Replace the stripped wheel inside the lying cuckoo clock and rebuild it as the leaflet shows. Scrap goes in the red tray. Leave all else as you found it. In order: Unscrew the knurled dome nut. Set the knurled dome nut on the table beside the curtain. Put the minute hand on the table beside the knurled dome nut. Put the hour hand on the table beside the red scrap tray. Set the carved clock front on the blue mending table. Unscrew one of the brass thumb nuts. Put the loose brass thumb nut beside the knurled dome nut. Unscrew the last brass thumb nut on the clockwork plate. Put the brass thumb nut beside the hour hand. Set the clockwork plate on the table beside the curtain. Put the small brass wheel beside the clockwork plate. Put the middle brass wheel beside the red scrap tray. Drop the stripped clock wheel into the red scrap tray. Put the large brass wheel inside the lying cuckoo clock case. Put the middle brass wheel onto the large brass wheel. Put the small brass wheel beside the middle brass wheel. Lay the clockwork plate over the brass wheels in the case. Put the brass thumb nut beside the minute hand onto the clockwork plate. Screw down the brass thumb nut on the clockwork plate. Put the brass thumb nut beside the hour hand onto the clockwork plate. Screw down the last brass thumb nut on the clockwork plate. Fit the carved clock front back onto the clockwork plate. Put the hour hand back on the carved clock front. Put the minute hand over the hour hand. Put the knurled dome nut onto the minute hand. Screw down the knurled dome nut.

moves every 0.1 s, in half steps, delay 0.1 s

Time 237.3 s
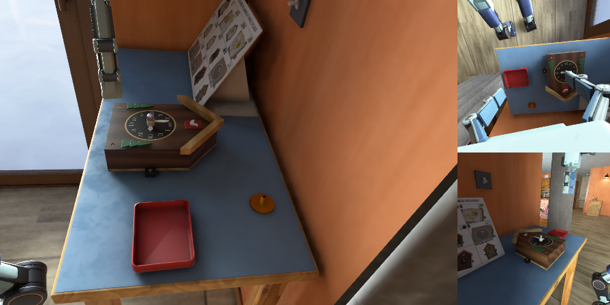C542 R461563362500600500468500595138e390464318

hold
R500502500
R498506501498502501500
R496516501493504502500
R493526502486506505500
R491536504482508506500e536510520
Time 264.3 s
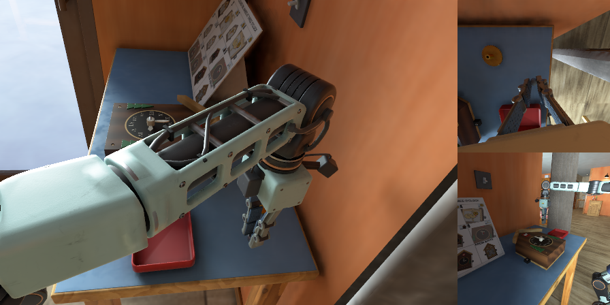C542 R526622332500600500538500407016e458552275

R500530500
R500524500500502500500
R500522500
R500520500
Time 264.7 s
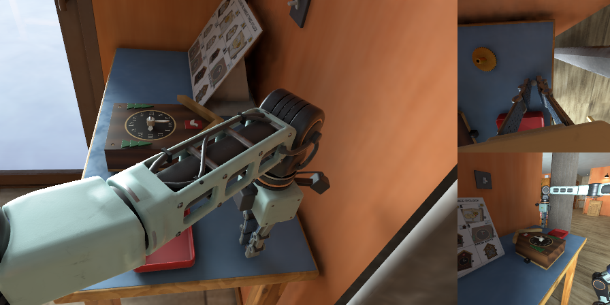C542 R526628332500600500535500406016e458555275

R500518500
R500510500
hold
hold
R500504500500500500515
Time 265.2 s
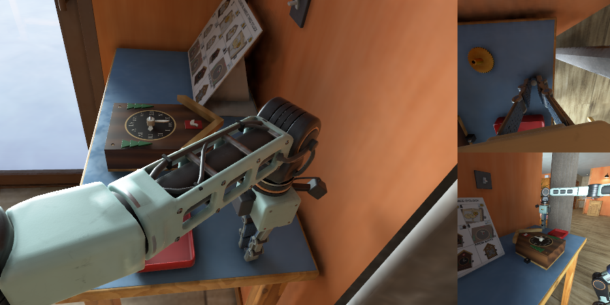C542 R526630332500600500535500406016e458556275

R500504500500500500511
hold
hold
R500490500
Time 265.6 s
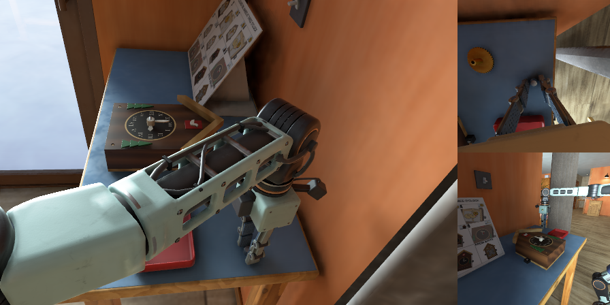C542 R526631332500600500535500406027e458556275

R500472500
R500446500e502476501
R500422500500502500500e500468500
R498406501500504500500e498456499
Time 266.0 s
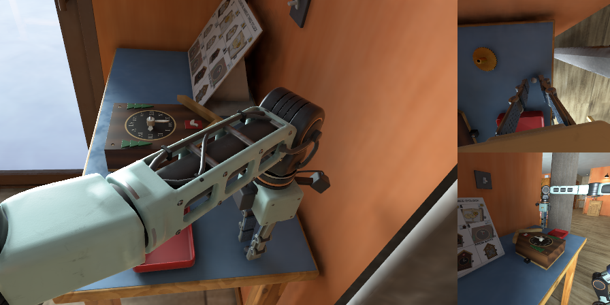C542 R526622332500600500535500406027e458551275

R497400505500506500500e502448509
R487412517499506502500e501454513
R472432536499506502500e501464513
R455456554500506500500e501476511
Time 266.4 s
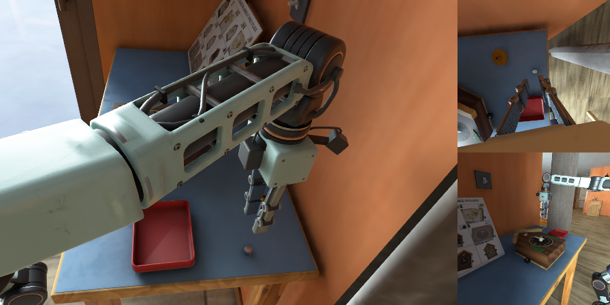C542 R523602335500600500531500405027e458541276

R442482570500506500500e504486516
R436496578499506502500e507498520
R435500580499504502500e509498527
R436502578500504500500e509496529
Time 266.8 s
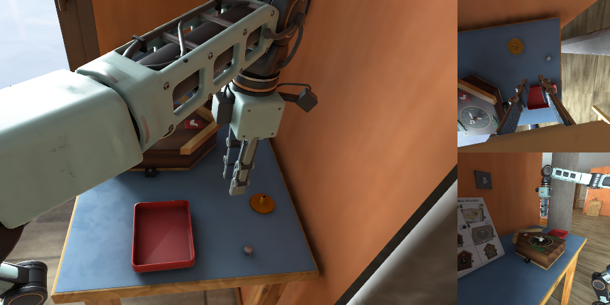C542 R511598350500600500527500404027e459540280

R436500578500506500500e510498534
R433500580501506502500e511500538
R433502580501506502500e511498544
R435500580500504500503e511496553
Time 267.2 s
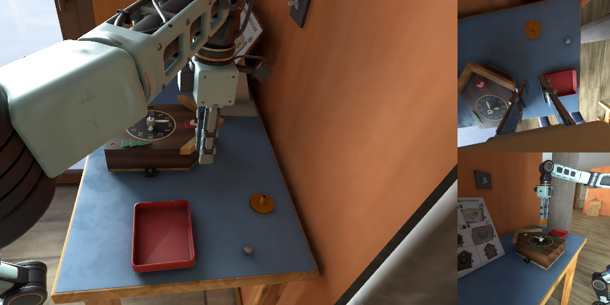C542 R496598368500600500523500403027e462539289

R436500578500504500500e509496552
R435500580502506501500e508496556
R435500580502506501500e506492564
R433500580499504502500e503496565
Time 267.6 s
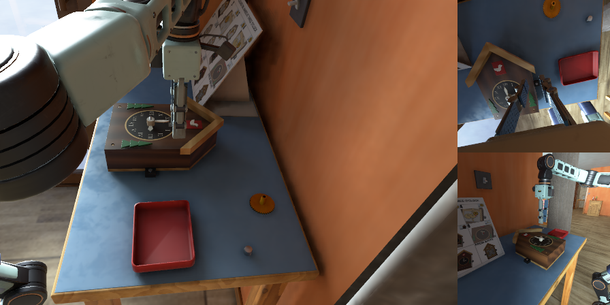C542 R482598385501600500519500402030e463537302

R434504578499504502500e502500571
R445512568502506501500e500502556
R460526549502506501500e500510539
R478538529e502520525
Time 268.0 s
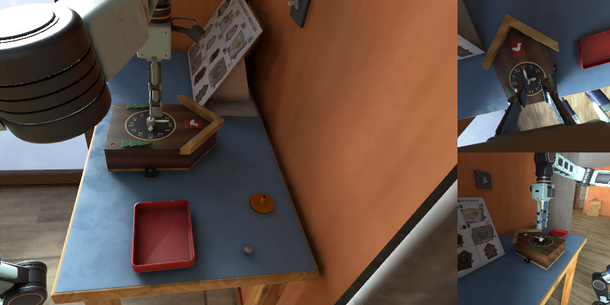C542 R469600401500600500515499401030e464538315

R493546513e503524505
R498542501e503522497
R501532498e503520497
R500520500
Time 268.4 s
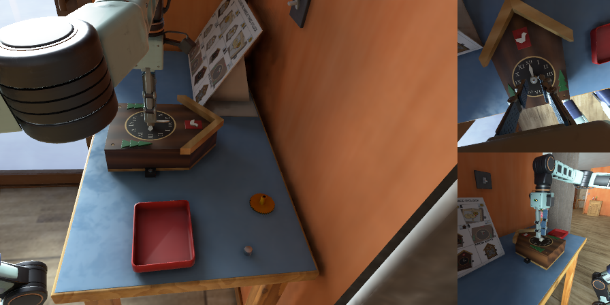C542 R467609404500600500514500401030e464542316

hold
hold
R501500498501500498470
hold
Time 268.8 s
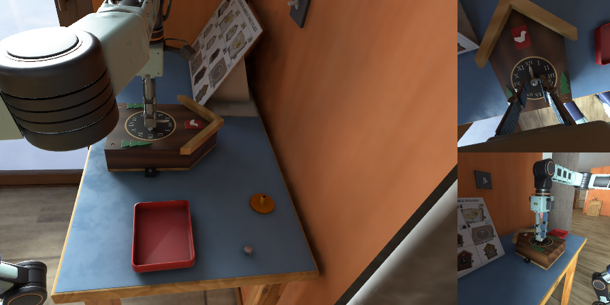C542 R467611404500600500514500401030e464543315

hold
hold
hold
hold
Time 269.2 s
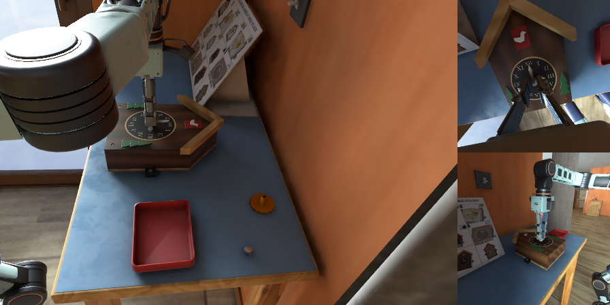C542 R467611404500600500514500401017e464543315

hold
hold
R500488500
R500476500
R500464500
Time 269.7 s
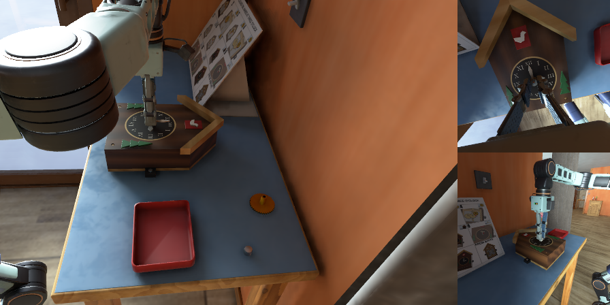C542 R467610404500600500514500401017e464541315

R502456499499502502500
R512454485499506502500e498482485
R526460465500510500500e499486471
R544476443500514500500e500492446
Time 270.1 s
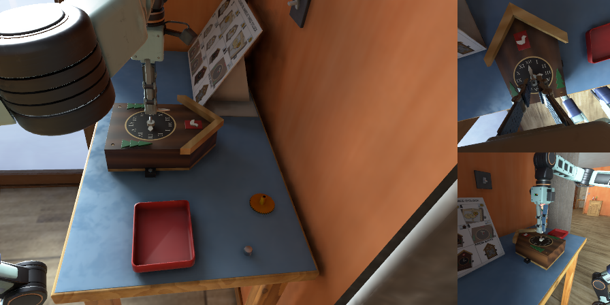C542 R469600401500600500511500401017e464537312

R557490426500514500500e499496434
R564498415500514500500e498502431
R566500416498516499500e495502434
R565500418498516499500e492502438
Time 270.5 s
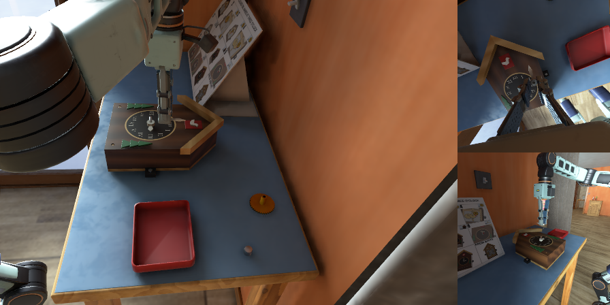C542 R481598385500600501500501400017e463537297

R566500416498516499500e491502442
R566500416500516500500e488502443
R565500418500514500500e487504447
R564502415498514499500e488504453
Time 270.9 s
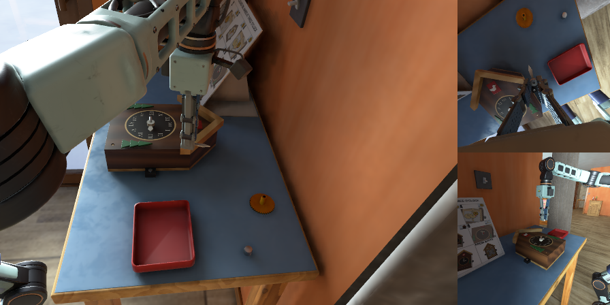C542 R496598366499600501488501401017e460538284

R563504417498516499500e488504460
R556520428498518499500e488508466
R547542440499518498500e493518473
R528570464499516498500e497534481
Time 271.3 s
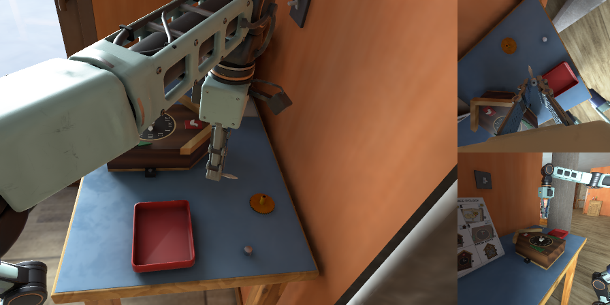C542 R509601349499600500476500403017e458540277

R513590483500516500500e501548488
R505590497500514500500e502546494
R502578501501510498500e502538499
R499554502501506498500
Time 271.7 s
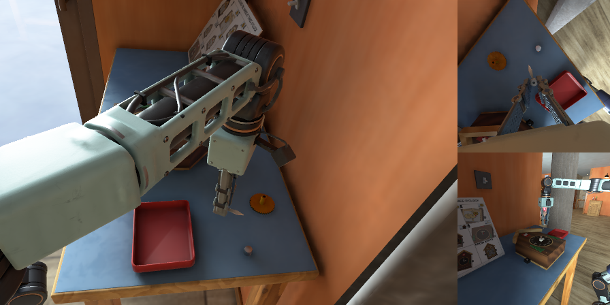C542 R512620346499600500465500406017e459550276

R498534499501504498500
R498524499
R500522500
R502520501
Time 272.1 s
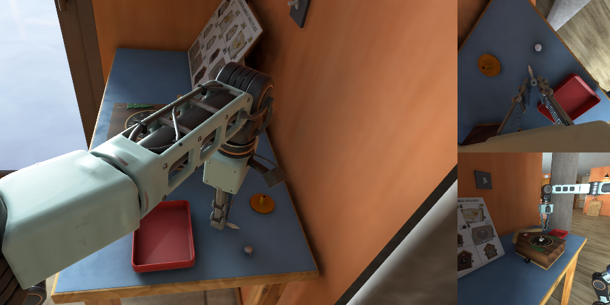C542 R511627346500600500463500407017e458553275

R500518500
R500512500
hold
hold
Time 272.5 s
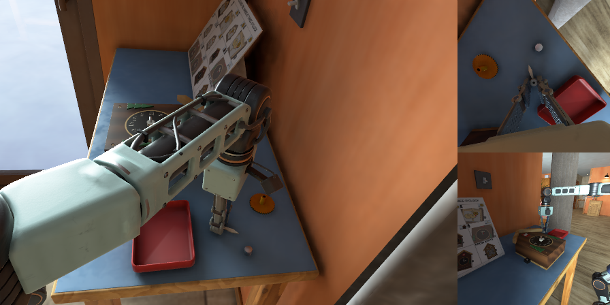C542 R512630346500600500463500407017e459554276

R500502500500500500515
R500502500500500500513
hold
R500500500
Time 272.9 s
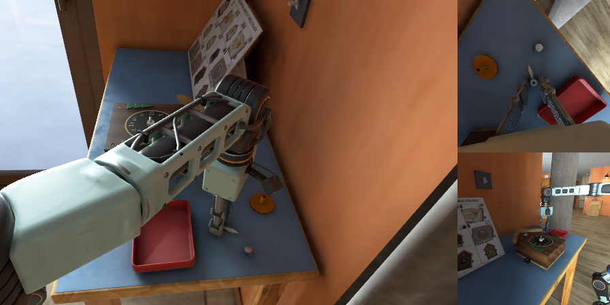C542 R512631346500600500463500407030e459554275

R500496500
R500480500e502496501
R500460500500502500500e500484500
R500432500500510500500e501468502
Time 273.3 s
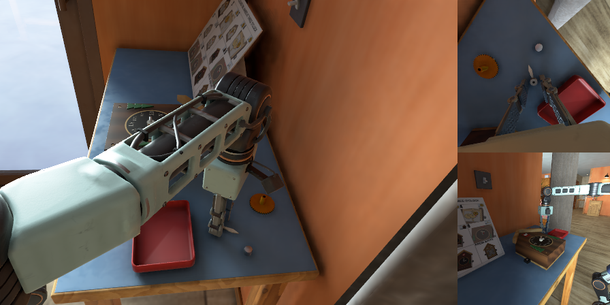C542 R511628346500600500463500407030e458552275

R500408500500520500500e499454502
R497400503500528500500e498446506
R491404510500532500500e499450510
R475422531499532502500e501458519
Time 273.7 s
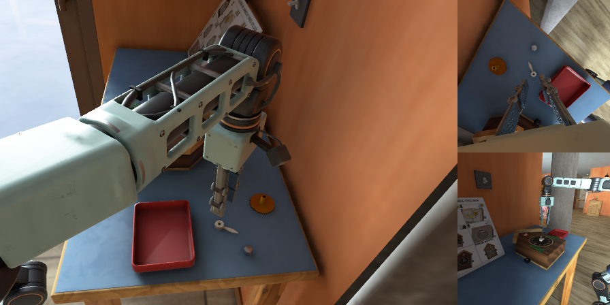C542 R511608346501600500448501415030e458542276

R460448551499534502500e505466528
R446476571500534500500e510484534
R439492581500532500500e512490540
R434500584499530502500e512492547
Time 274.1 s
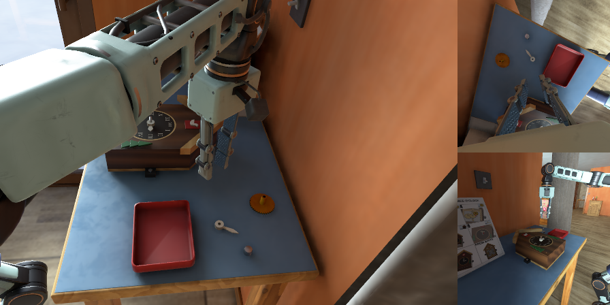C542 R502598359501600500428501431030e460536283

R434502584499530502500e510490548
R436500585500532500500e510492554
R436500585500532500500e509492558
R434500584502532501500e508492564
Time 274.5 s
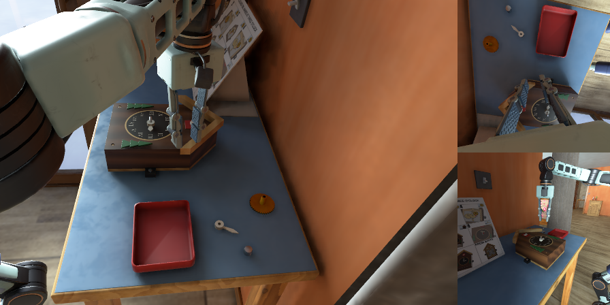C542 R487598377500600500414500450030e462534295

R434500584502532501500e505492566
R437502583500532500500e502492569
R440506579500530500500e500496570
R453520562502528501500
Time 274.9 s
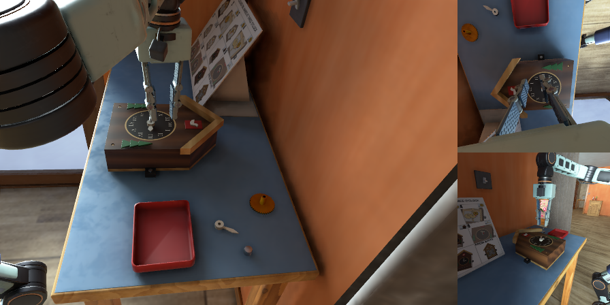C542 R473599396500600499404500472030e463533311

R466532543502524501500
R484542521502514501500
R494546507
R501540498e505524497
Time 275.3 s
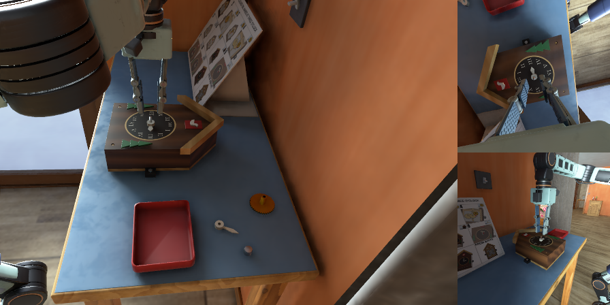C542 R467606404500600500401500486030e463535316

R502528499e504522499
R502520501
R500518500500500500500
hold
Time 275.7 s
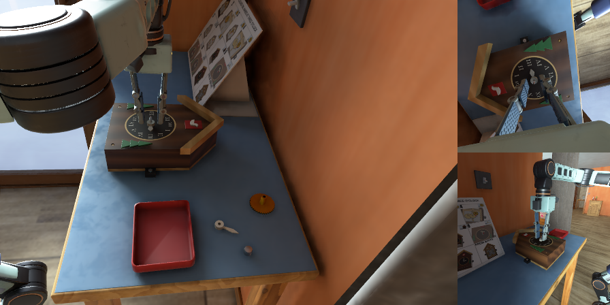C542 R467612404500600500401500486030e464539316

R500502500
R500500500500500500470
hold
R500500500
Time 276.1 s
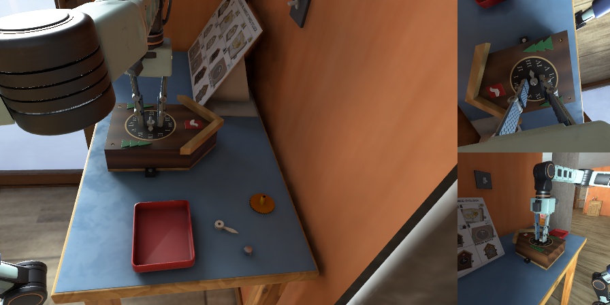C542 R467613404500600500401500486023e464539316

hold
hold
hold
hold
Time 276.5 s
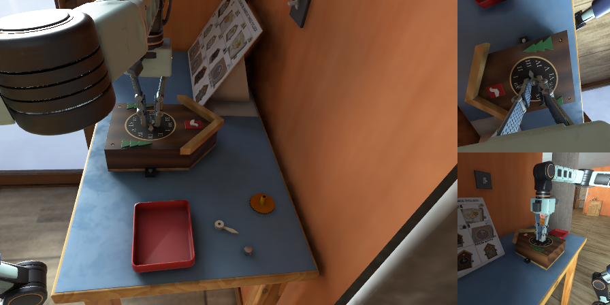C542 R467613404500600500401500486017e464539316

hold
R500486500
R500470500
R500454500e496478499
R499446496500502500500e496478499
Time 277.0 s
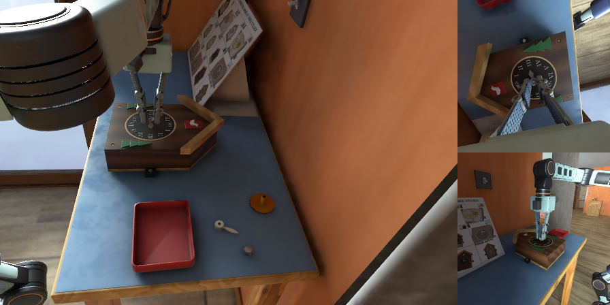C542 R467609404500600500401500486017e463536315

R497450481500506500500
R494460461500512500500
R489476433500516500500e497482435
R484490411499516502500e494490412
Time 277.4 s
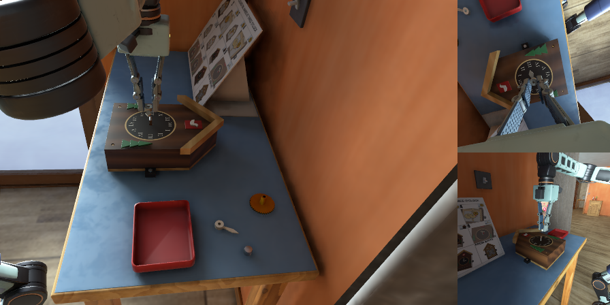C542 R466599398501600501400501492017e462530306

R483498400499516502500e490494406
R484500396498518501500e483494400
R483500398498518501500e477494401
R483502398497518503500e471496406
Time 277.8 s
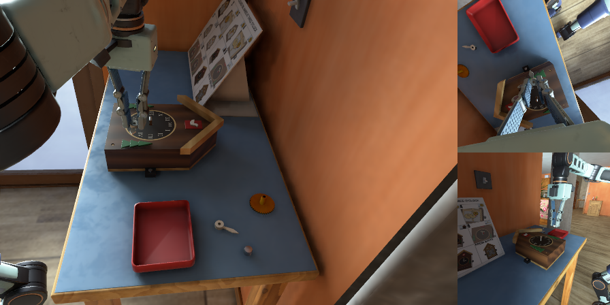C542 R462598376501600501400501505017e458529284

R481504398498518501500e464498402
R483508400498518501500e459502404
R485528415498518501500e465512422
R489552439499520502500e474522443
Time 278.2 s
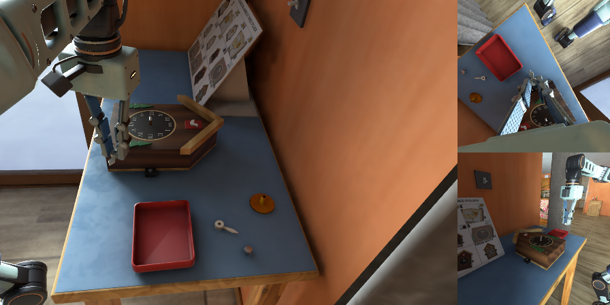C542 R459599354501600501402501519017e450530264

R497578466499520502500e491532473
R499592487499518502500e504540491
R499584498498514499500e510536501
R498568499499512498500e508530500
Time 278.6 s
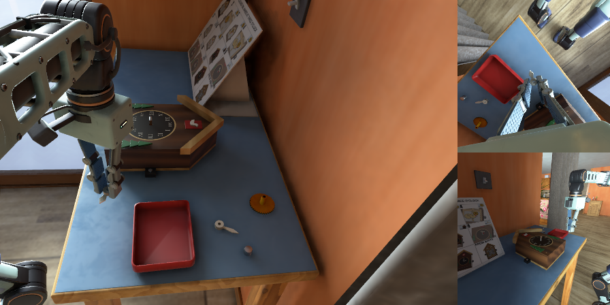C542 R458617348499600500406499533017e450538261

R500546500501508498500e506528502
R502530501e502518499
R500522500
R500520500
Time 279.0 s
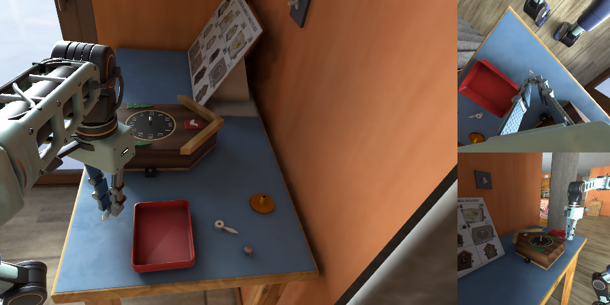C542 R458626348500600500407500537017e450542261

R500520500
R500518500
R500510500
hold
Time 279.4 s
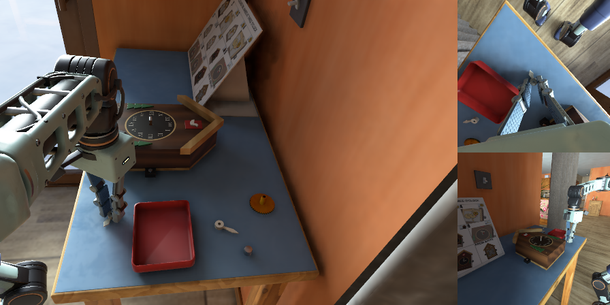C542 R458630348500600500407500537017e451543262

hold
R500504500500502500515
R500504500500502500513
hold
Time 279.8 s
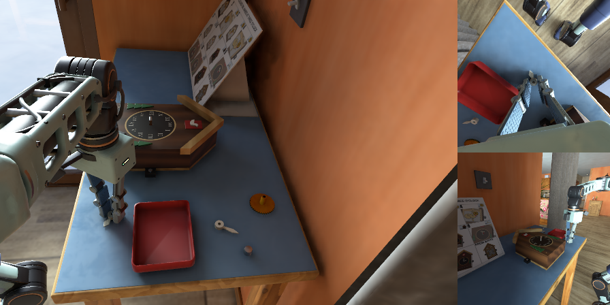C542 R458630348500600500407500538027e451543262

hold
R500492500
R500474500e497492495
R500446500e493474494
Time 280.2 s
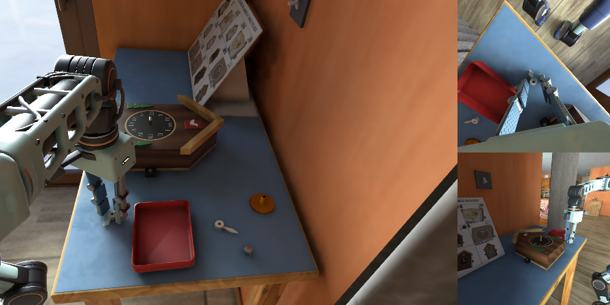C542 R458628348500600500407500538030e451542261

R500420500500502500500e489458493
R502404501500504500500e488450499
R503398505499506502500e489448501
R516410519499506502500e499454518
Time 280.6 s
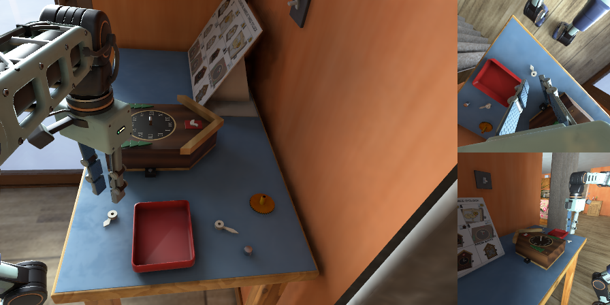C542 R458608348500600500408500540030e448532260

R533434538500506500500e514466541
R551462557500506500503e529484562
R564482573500506500500e539496581
R570496579500506500503e539504587
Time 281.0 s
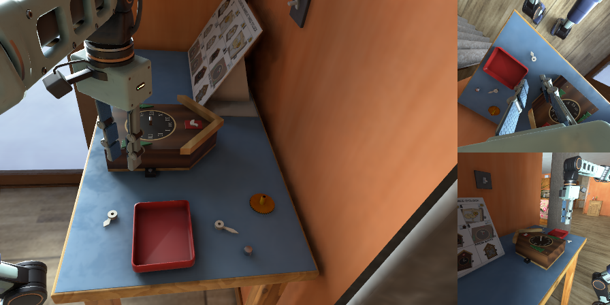C542 R468598360500600500410500544033e454528273

R570500580500506500500e533506585
R570502580501506498500e529508586
R570502579501506498500e525510587
R570500579501506498504e520512590
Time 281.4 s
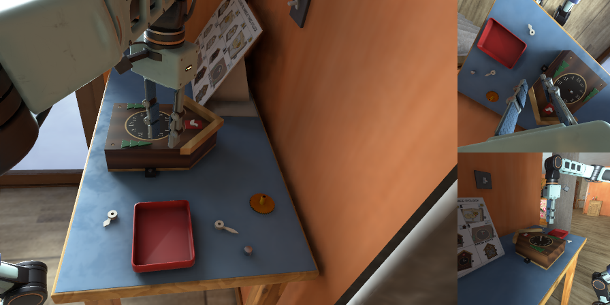C542 R484598377499600499412499548035e460530292

R572504579501506496500e513512590
R562512570503506497500e510516581
R544528551503506497500e507524558
R528540528501504496500
